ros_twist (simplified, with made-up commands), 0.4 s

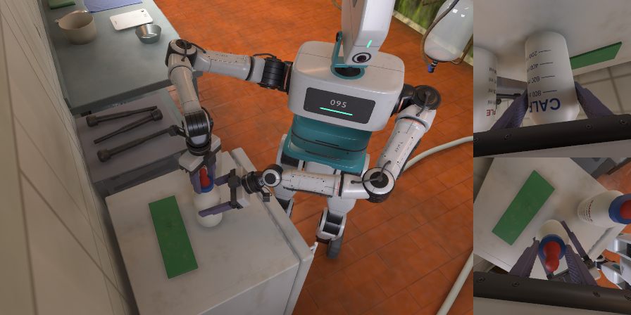R 445 -332 1060, 0 0 -100, -95 30 0, 57. L 449 -343 956, 31 -81 -50, 93 36 0, 91. Base. Camera 1002 -19 1942, -60 -22 -77, -33 94 -1

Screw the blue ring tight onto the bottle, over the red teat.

right_twist: {linear: {x: -0.001, y: 0.001, z: 0.002}, angular: {x: 0.00, y: 0.00, z: -0.79}}
right_gripper: {position: 0.045}
left_twist: {linear: {x: 0.000, y: 0.000, z: 0.000}, angular: {x: 0.00, y: 0.00, z: 0.00}}
left_gripper: {position: 0.082}
cmd_vel: {linear: {x: 0.000, y: 0.000}, angular: {z: 0.000}}
